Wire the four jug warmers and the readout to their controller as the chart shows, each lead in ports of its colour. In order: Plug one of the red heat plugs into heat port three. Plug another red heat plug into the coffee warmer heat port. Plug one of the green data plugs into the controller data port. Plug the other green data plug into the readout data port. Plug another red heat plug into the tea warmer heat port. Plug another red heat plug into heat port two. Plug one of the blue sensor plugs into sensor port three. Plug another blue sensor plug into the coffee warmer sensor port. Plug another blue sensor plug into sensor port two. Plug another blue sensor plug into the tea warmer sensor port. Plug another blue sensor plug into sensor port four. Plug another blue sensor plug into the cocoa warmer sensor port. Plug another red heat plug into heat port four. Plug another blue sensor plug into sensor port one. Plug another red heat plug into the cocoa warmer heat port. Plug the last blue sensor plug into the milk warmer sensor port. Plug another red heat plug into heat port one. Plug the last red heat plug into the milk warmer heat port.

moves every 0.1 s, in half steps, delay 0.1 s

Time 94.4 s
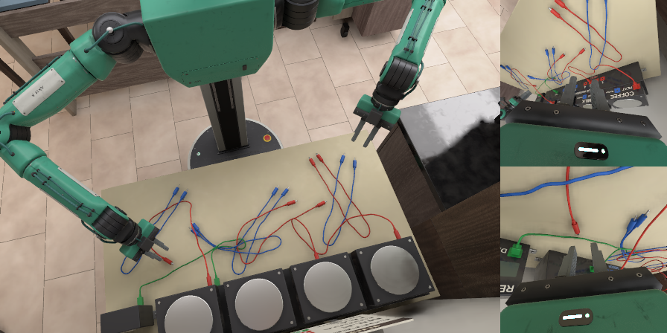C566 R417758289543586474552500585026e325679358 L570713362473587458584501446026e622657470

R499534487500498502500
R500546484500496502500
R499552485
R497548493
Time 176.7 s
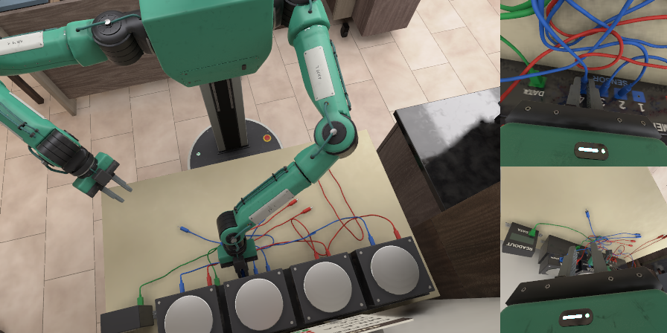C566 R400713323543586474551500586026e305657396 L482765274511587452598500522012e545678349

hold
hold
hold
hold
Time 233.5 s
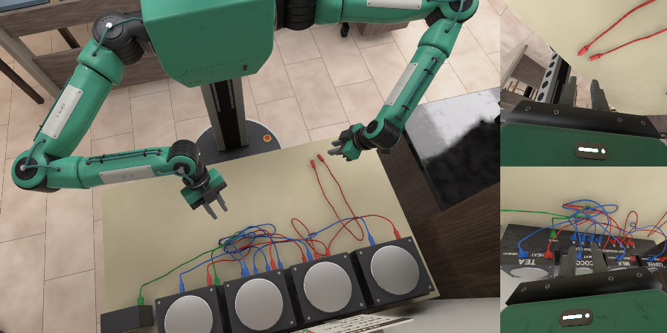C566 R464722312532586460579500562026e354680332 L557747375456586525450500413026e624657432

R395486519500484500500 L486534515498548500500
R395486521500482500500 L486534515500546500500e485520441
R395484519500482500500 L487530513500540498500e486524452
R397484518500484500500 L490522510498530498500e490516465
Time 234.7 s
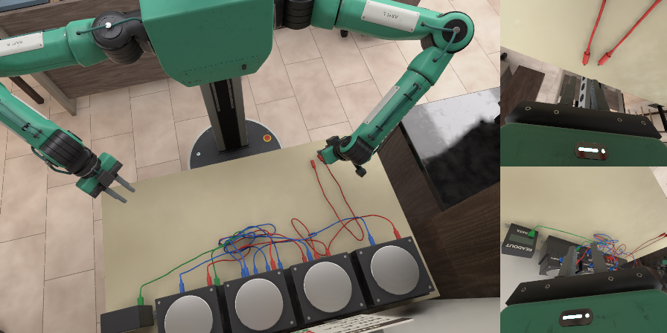C566 R401713323543586474553500585026e305656396 L553758379474586543414500448026e620663414

hold
hold
hold
hold
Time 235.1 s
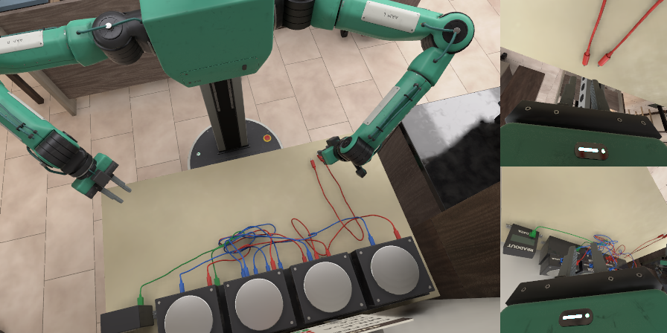C566 R400713323543586474552499585026e305655397 L553758379474586543414501448026e620663414

R501498504 L501498504
R501500504
hold
L502500502
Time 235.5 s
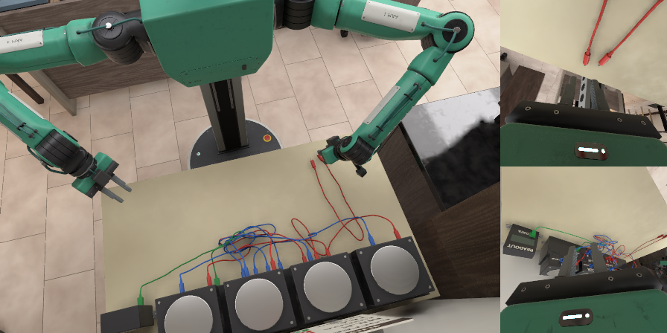C566 R400713323543587474552499585026e305655397 L553758379474586543414501448026e620663415

hold
hold
L500526502
L500554502
R502498502 L500566502500502502500
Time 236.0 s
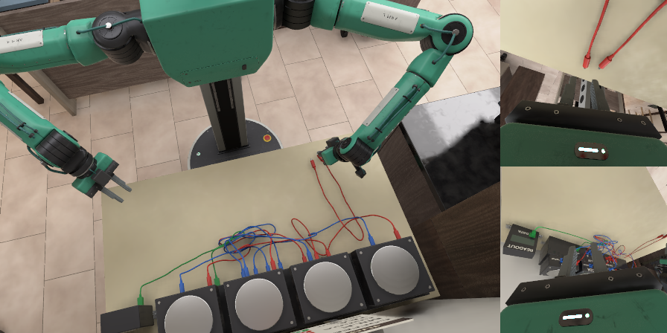C566 R400713323543586474552499585026e305655397 L553762379474586543414501448026e620664414

L500562502e489524475
L500546502
L500526502
L500510502
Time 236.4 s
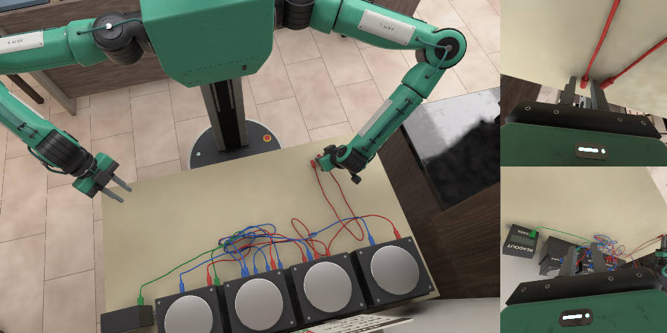C566 R400713323543587474552499585026e305656397 L553773379474586544414500449026e618669409

L502506502498500500497
hold
L500506502
hold
hold
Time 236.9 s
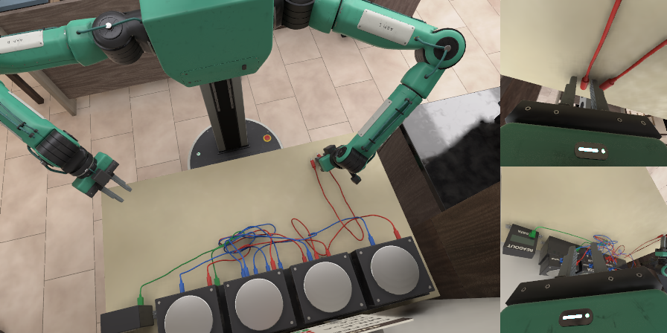C566 R400713323543586474552499585026e305656397 L553774379474586543414500449025e618669409

L500506502498500500475
hold
hold
L499506504500498502500
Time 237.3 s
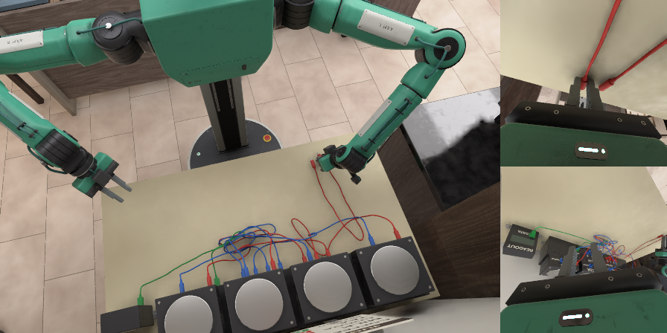C566 R400713323543586474552499585026e305656397 L553774379475587543414500449012e618669409

hold
hold
L500502502
L503482497500498500500
L505456487500492500500
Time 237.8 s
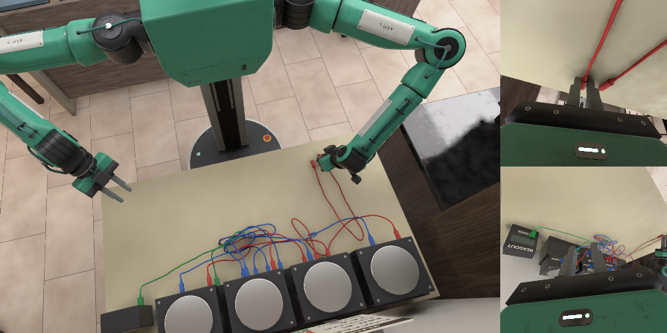C566 R400713323543586474552499585026e305656397 L553774379474586543414500449012e618669409

L505440479498474502500
L502440472497454503500e516476545
L501448461499444504500e514476538
L501458453500444502500
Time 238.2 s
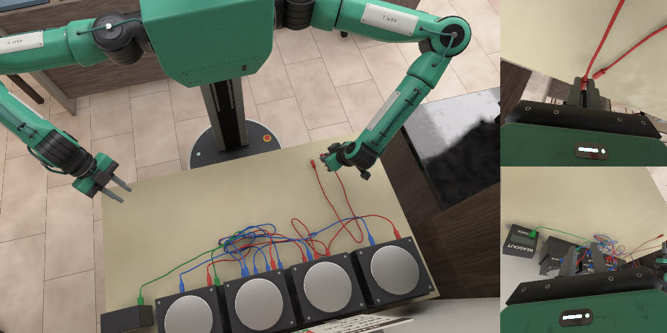C566 R400713323543586474552499585026e305656397 L554763374466587536426499433012e621665416

L502462447498444502500
L502464445498442502500
L502464445496442501500
L502464447496444501500
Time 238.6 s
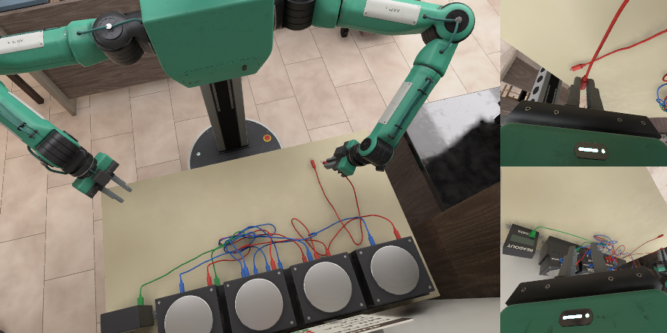C566 R400713323543587474552499585026e305656397 L554755363453586518460497408012e623662423

L501462449496444501500e504484517
L500464447496442501500
L500466445496442501500
L502470447498444502500
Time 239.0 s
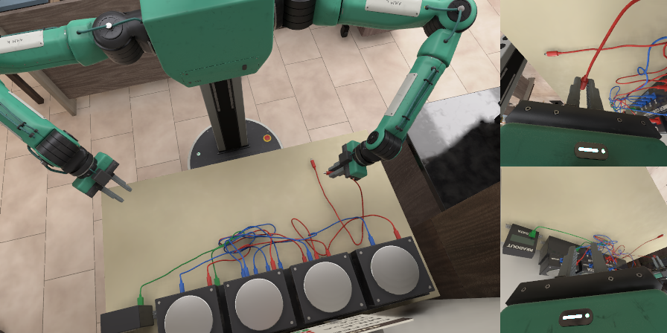C566 R400713323543587474552499585026e305655397 L555747351450587494502494400012e624660427

L502472445498444500500
L503478443496442499500e494486480
L501484441496442499500e494486472
L501486441497442497500e492490463
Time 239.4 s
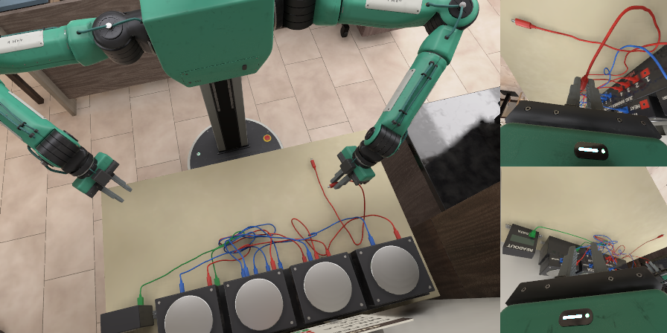C566 R400713323543587474552499585026e305655397 L555742338458586472543492410012e623657426

L501490441498442498500e488490452
L502494439498442498500e486498445
L504500437498442498500e483508441
L504502437497442497500e480516436
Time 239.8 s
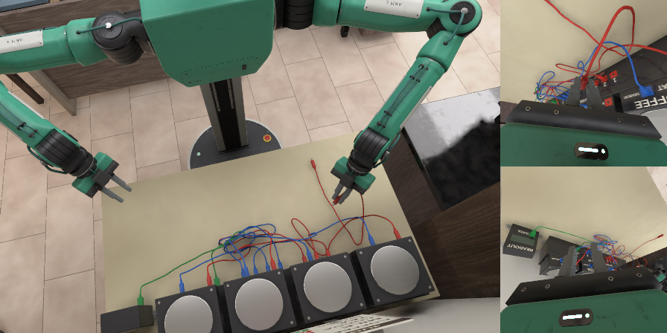C566 R400713323543586474552499585026e305655397 L556740325475586456576490436012e621655417

L502502439497442497500e475514431
L503508441498444498500
L504522446498446498500
L505532450498448498500
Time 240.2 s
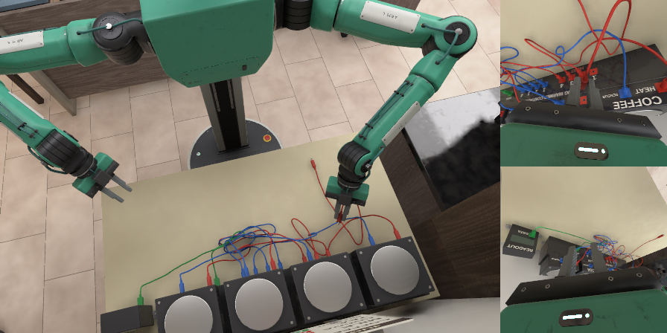C566 R400713323543587474552499585026e305656397 L557741311497586449596488473012e616659403

L506548456500450498500
L507558463500454498500
L507558471498464498500e461534448
L506548481498474498500
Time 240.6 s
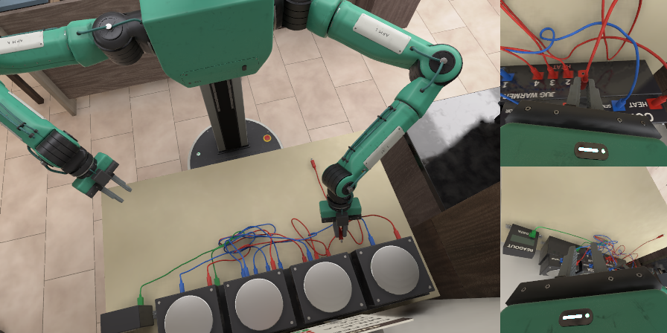C566 R400713323543587474552499585026e305656397 L558751301517586452599486510012e608667389

L504526493500486500500
L502508502500494500500
hold
hold
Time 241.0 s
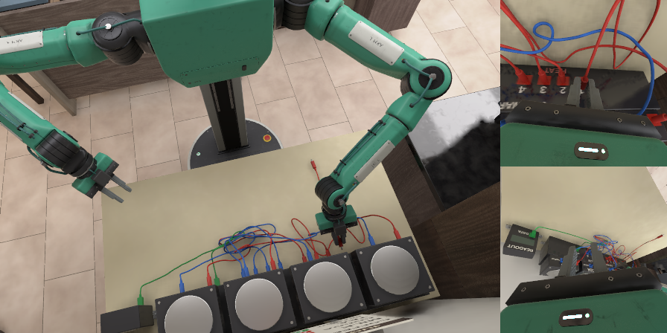C566 R400713323543587474552499585026e305655397 L558758298524586454596485522012e603671384

hold
hold
L502498500
hold
L502498500
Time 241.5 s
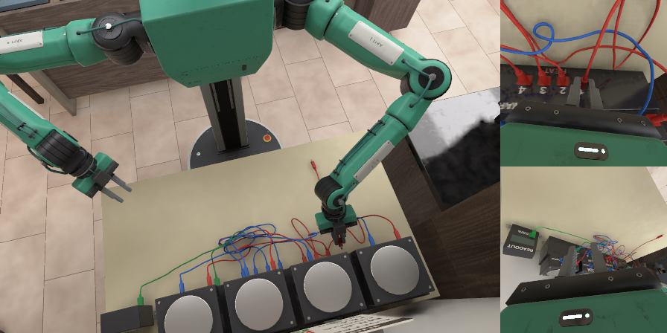C566 R400713323543587474552499585026e305655397 L558758298524586454596485522012e603671384

hold
hold
hold
L504508491498502500500
L506520481
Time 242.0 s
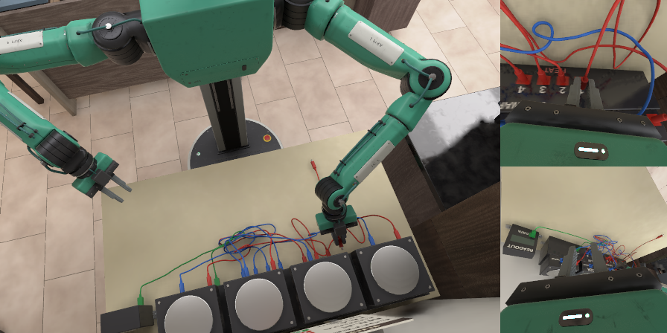C566 R400713323543586474552499585026e305655397 L559758297524585454596485522012e603671384

L506530485498502500500
L503532495
L502522498
L501508496
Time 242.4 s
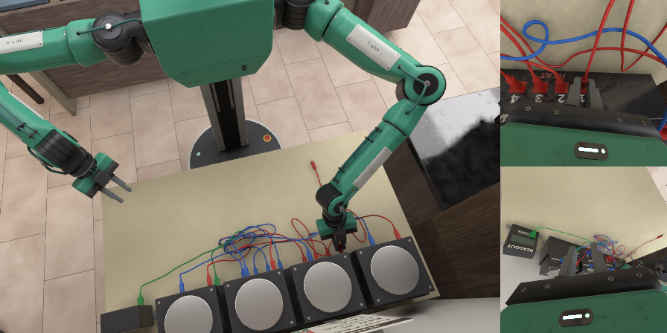C566 R400713323543587474552499585026e305655397 L560765294524585453597485521012e601674382

L503500488
L505498487
L504498482
L504500481
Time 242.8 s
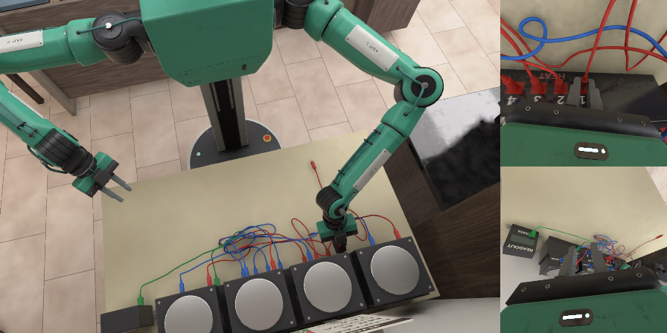C566 R400713324543586474552499585026e305655397 L560765293524585453597485521012e600675381

L504500482
hold
hold
hold
L502498498
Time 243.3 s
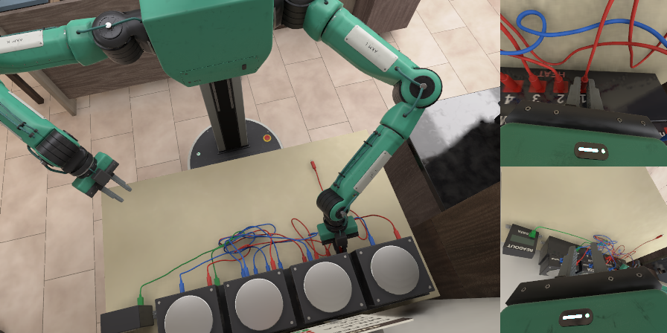C566 R400713324543586474552499585026e305656397 L560765291524585454596485521012e600676380

L501498506
L499498506e502492500
L499498506e497496495
hold
